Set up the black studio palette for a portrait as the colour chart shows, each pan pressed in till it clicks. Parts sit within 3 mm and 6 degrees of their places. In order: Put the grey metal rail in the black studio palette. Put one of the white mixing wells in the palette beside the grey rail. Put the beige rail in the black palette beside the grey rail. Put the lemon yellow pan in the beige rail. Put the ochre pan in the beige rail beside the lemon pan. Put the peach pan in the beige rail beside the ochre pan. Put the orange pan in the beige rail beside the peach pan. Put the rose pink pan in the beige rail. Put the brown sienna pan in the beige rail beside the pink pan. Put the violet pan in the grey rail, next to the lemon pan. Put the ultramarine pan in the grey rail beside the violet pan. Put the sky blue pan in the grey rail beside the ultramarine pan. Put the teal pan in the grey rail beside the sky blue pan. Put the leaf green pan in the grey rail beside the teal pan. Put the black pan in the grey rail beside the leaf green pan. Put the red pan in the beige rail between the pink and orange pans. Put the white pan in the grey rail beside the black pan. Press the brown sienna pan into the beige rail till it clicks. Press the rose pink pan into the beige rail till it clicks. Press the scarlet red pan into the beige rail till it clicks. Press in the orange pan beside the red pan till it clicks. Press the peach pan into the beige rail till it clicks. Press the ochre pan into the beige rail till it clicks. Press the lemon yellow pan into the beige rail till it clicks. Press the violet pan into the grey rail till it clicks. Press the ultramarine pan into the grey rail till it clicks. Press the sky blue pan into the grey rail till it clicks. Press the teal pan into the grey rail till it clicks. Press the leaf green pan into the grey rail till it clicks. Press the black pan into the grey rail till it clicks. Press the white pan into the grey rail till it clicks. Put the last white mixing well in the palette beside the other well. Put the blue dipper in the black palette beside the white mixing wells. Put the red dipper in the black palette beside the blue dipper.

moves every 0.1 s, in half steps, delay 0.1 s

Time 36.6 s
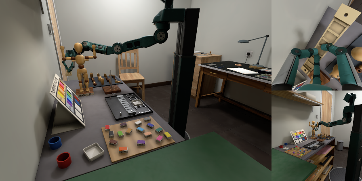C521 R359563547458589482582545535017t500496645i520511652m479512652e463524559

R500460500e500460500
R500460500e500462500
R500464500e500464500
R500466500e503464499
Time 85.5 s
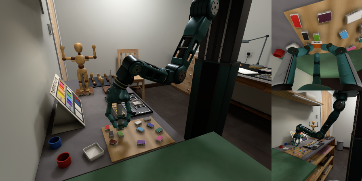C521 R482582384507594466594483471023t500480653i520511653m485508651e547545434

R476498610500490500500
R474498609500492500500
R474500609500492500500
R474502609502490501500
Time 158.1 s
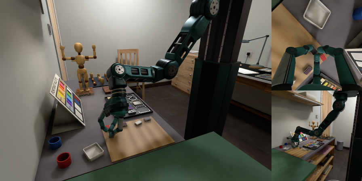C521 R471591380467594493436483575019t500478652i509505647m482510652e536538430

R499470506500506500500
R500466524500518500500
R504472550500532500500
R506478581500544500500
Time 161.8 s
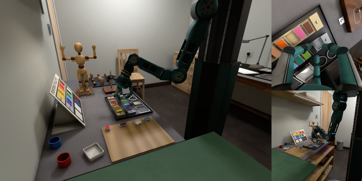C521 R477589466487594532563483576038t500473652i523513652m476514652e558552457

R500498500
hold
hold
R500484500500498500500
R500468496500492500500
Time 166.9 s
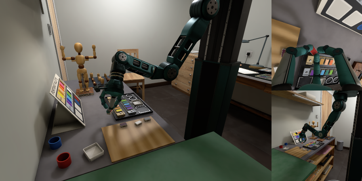C521 R465582419469594513493484598019t500478652i509505648m482511652e542545445

R499502617502566501500
R499506617503566499500
R499508613502566501500
R498514595500562500500
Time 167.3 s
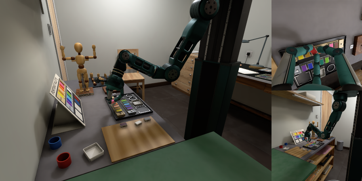C521 R465583444479594526538483591019t500478652i509505648m482511652e546547452

R497518571500552500500
R498522539502532501500
R500524515502516501500
R501518503
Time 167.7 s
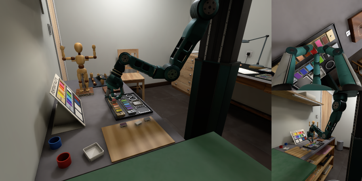C521 R465587454486594531561483578019t500478652i509505648m482511652e547548454

hold
hold
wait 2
R500502500500502500500
R500504500500504500500
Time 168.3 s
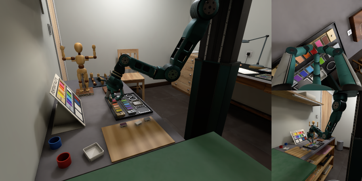C521 R465588454486594531561483577019t500478652i509505648m482511652e547548454

R500508500500504500500
R500508500
R500510500
R500508500
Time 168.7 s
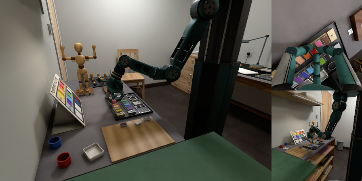C521 R465590454487594531563483576019t500478652i509505648m482511652e548548454

R500502500t500505498i503502501m506496497
R500498500t500498500i510506503m500500499
Rt500495500i514508504m495503500
R500496500t500494501m494503501
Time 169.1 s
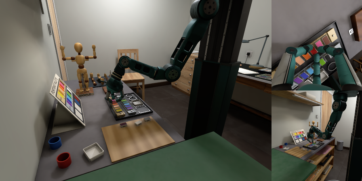C521 R465590454487594531563483576024t500478652i515508650m482511651e548548454

R500496500
R500496500
hold
R500498500
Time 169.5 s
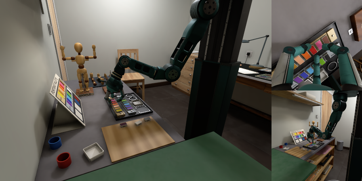C521 R465589454487594531563483576038t500472653i523513652m476514653e548548454

hold
hold
R500484500
R502468496
R508464486500496500500
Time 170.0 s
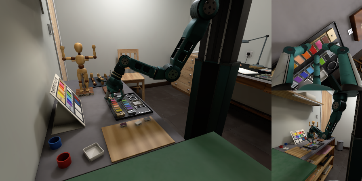C521 R465587454487594531563483576038t500472653i523513652m476514653e547548453

R521474472500492500500
R538482447500486500500
R554488425500484500500
R562494413501484498500
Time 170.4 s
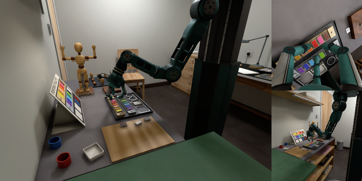C521 R470582446485594530557484580038t500472653i523513652m476514653e551550451

R565500411501486498500
R563506410500486500500
R562508412500486500500
R562508412500486500500
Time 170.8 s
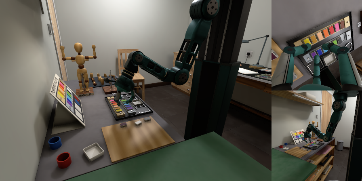C521 R483582428481594529549483586038t500472653i523513652m476514653e560552447

R562508412498488499500
R559510414498490499500
R555512424499492497500
R543508440500494500500
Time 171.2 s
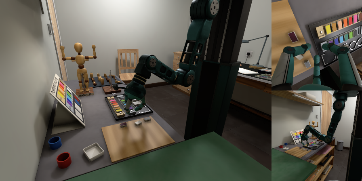C521 R494584412479594527542483589038t500472653i523513652m476514653e564553445

R528504460500496500500
R513502480
R503502493
hold
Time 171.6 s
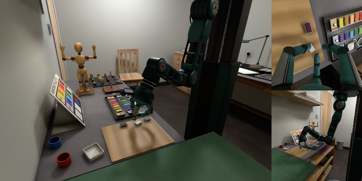C521 R501585403479594527539483590038t500472653i523513652m476514653e566553442

hold
hold
R498516499
R497534497500498500500t500504500i498499501m503498500
R499534497t500506500i497498501m505497500
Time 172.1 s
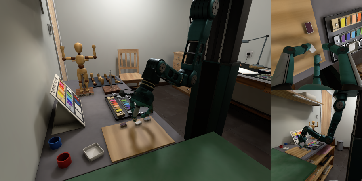C521 R501588402479594527539483590037t500473653i523513652m477513653e567553443

R498520499t500506500i496498500
R500508500t500506500i495497500m505497500
Rt500502499i498499499m502499499
Rt500504498i494497498m506497498
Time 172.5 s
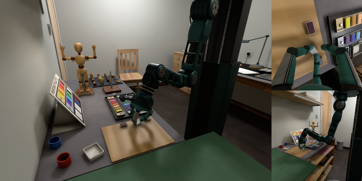C521 R500591402479594527539483591026t500480653i519511653m481511653e567553443

Rt500507496i491495495m510494495
Rt500509496i490494495m512493494
hold
Ri497498499
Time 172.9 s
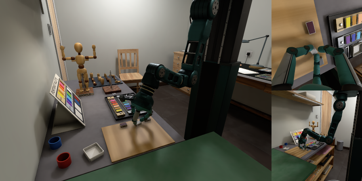C521 R500591402479594527539483591019t500479652i510506648m481511653e568553443

hold
hold
R500484500
R498470504500502500500
R493466517500504500500
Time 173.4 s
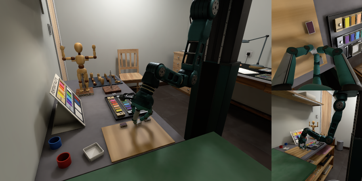C521 R500588402479594527539483591018t500479652i508505648m481511653e567553443

R487474536500506500500
R475478563500508500500
R467482586500510500500
R461486599500510500500
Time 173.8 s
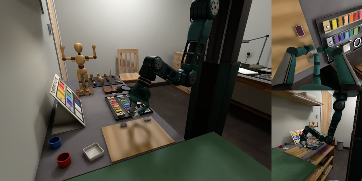C521 R496583414480594528544483588018t500479652i508505648m481511653e566553446

R462492601500510500500
R462494601500510500500
R462496601503510499500
R461498601502510501500
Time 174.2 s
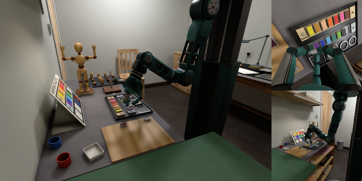C521 R488582435482594529550483585018t500479652i508505648m481511653e564553450

R461500601502510501500
R461504601502510501500
R461504601502510501500
R462508597500510500500
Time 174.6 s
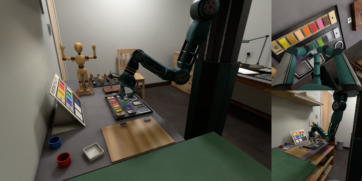C521 R481582453484594530555483582018t500479652i508505648m481511653e561553454

R465510591500510500500
R473512573500508500500
R480514550502508501500
R491520526
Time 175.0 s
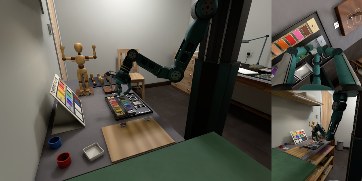C521 R475585471486594531561483578018t500479652i508505648m481511653e555551459

R498522510
R500514500
R501506498
hold
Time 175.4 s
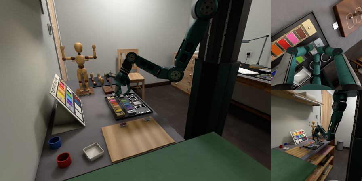C521 R474588472486594532561483577018t500479652i508505648m481511653e555551459

hold
hold
R500502500
R500504500500502500500
R500506500
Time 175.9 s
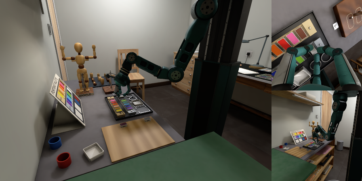C521 R474588472486594532562483577018t500479652i508505648m481511653e555551459

R501508498
R501510498
R500510500i501500500m511494494
R500504500t500505498i504502502m508496496
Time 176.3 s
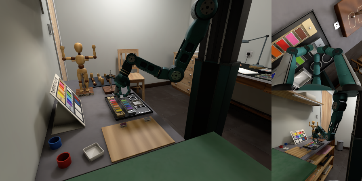C521 R474590472486594532562483577018t500479652i508505648m481511653e556551459

R503498499t500498499i511506503m501500498
Rt500494500i514508504m496502500
R500496500t500494500i512507503m494503500
Rt500495501m495503501
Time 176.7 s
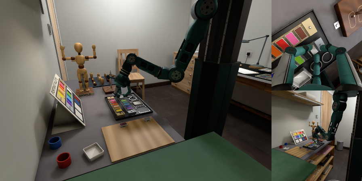C521 R474590472487594532562483577033t500474652i521512651m479512652e556551459

R498496499
R500498500
R500498500
hold
hold
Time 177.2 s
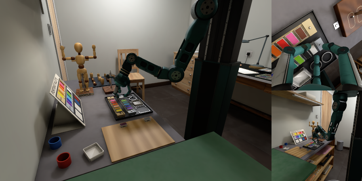C521 R474589472487594532562483577038t500472653i524514652m476514652e556551459

R500486500t500506500i496498500m504498500
R498472499496500498500
R487472494487500494500t500506500m504498500
R474484489478500490500t500506500i496498500m504498500
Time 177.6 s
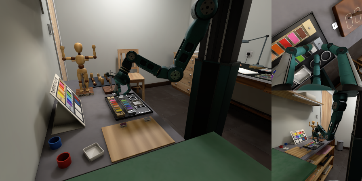C521 R474585472488595528562485577029t500478653i520512652m480512652e553550460

R450500480465500485500t500505500i496498500m504498500
R434510471460500482500t500506500m504498500
R439512474465500485500t500506500i496498500m504498500
R459510480477500492500t500506500i496498500m504498500
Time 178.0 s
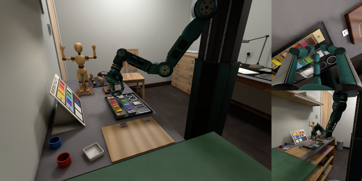C521 R463586466499600505561497579018t500485653i517510652m484509652e537542465

R481504489t500506500i496498500m504498500
Rt500506500i496498500m504497500
R501500498500500500500t500506500i496498500m504497500
Rt500505500i496498500m505497500
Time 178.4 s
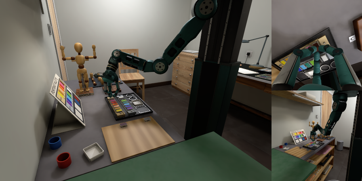C521 R460587465500600500561500579006t500493653i512507652m489507653e535540466

Ri496498500m505497500
Ri496498500m505497499
Rt500501499i495497500m506497499
Ri495497500
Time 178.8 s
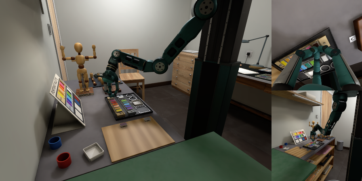C521 R460587465500600500561500579001t500494654i509505653m491505653e535540466

Rt500503498i497498498m504498498
Rt500506497i495497496m506496496
hold
Ri495497497
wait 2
R500508500500498500500
R499516502t500505498m505497497
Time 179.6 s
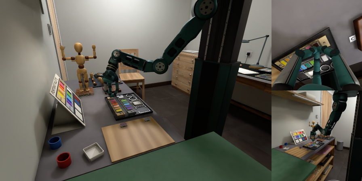C521 R460587465500600500561500579000t500494653i508505653m493504653e535540466

R499520502
R500518500t500504498
R500514500t500504497
Rt500507496i492495495m509495495
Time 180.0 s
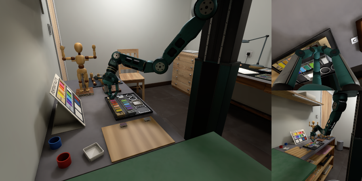C521 R460590465500600500560500580000t500494653i508505653m492504653e535540466

Rt500510495i488493493m512493493
Rt500510495
R500512500t500510495m513493493
R500526500
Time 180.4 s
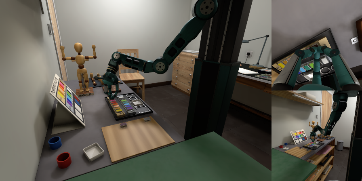C521 R460590465500600500560500580000t500494653i507504652m493504652e535540466

R500540500
R502542501
R502536501
R500510500
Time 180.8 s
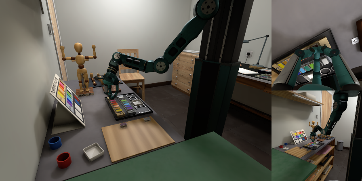C521 R460590465498600500560501580000t500495652i507504652m493504652e534540466

R502484496
R510478476
R521482457
R522498464
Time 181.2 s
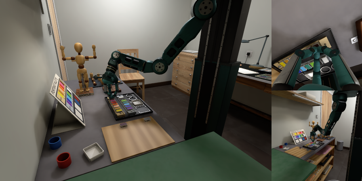C521 R461588462500600500560500580000t500494653i507504652m493504653e536542464

R510512482
R499534497
R496550500
R499540502t500510495
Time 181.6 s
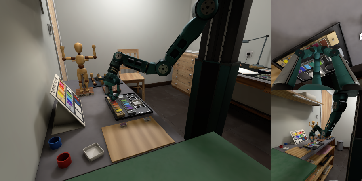C521 R463590458500600500560500580000t500495652i507504652m493504652e538543463

R501536503
R499510502
R501484498
R510478478
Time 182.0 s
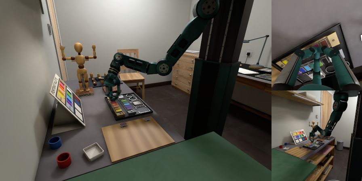C521 R463590458500600500560500580000t500494653i507504652m493504653e538543463

R520482459
R522498464
R509512484
R498534499
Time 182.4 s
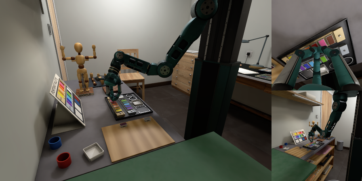C521 R466588452500600500560500580000t500494653i507504652m493504653e540544460

R495550502
R499540502
R501534503
R499510502
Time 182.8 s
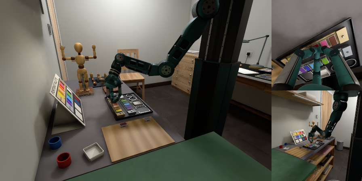C521 R465590452498600499560502580000t500495652i507504652m493504652e540544460

R501484498
R510478478
R520482459
R522498464
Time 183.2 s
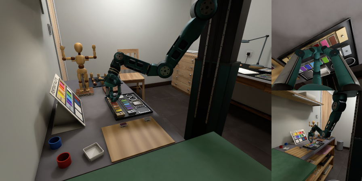C521 R465588451500600500560500580000t500494653i507504652m493504653e541545459

R509510484
R499534497
R496550500
R499540502
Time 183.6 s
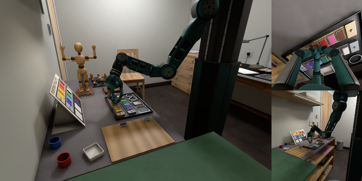C521 R468590446500600500560500580000t500495652i507504652m493504652e543546457

R501534503
R499510502
R501484498
R510478478
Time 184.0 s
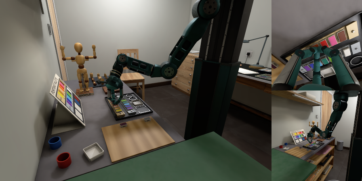C521 R468590446500600500560500580000t500494653i507504652m493504653e543546457

R520482459
R522498464
R509510484
R499534497
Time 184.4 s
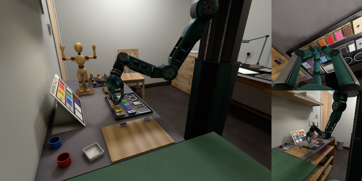C521 R471588440500600500560500580000t500494653i507504652m493504653e545547455

R495550502
R499540502
R499534502
R499508502
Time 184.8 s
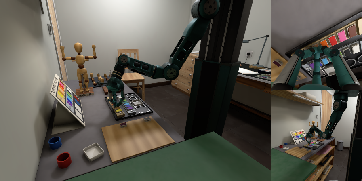C521 R471590440498600499560502580000t500495652i507504652m493504652e545547455

R501484498
R510478478
R520482459
R521498466
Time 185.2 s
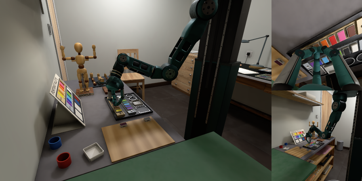C521 R471588437501600500560500580000t500494653i507504652m493504653e546548454

R509512484
R499534497
R497548501
R499540502
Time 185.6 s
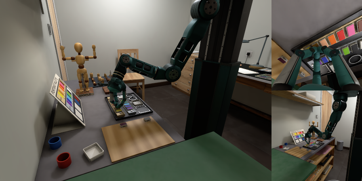C521 R473590433500600500560500580000t500495653i507504652m493504652e548548453

R499534502
R497508501
R501484498
R510478478
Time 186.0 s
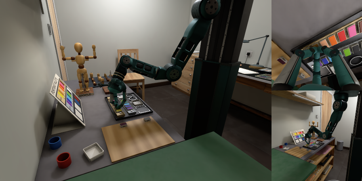C521 R473590433499600500560501580000t500495653i507504652m493504652e548548453

R520482459
R520498465
R509512484
R499534497
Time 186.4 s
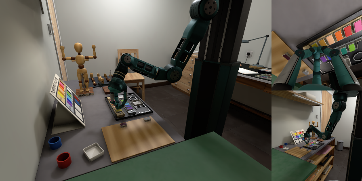C521 R476588428500600500560500580000t500494653i507504652m493504653e549549451

R497548501
R499538502
R499534502
R499508502
